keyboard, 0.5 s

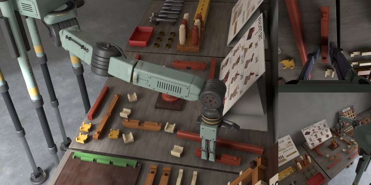R 162 905 823, 0 100 0, -39 0 -92, 30. Base. Camera 939, -5 61 79, 100 8 0

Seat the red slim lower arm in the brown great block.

> x30
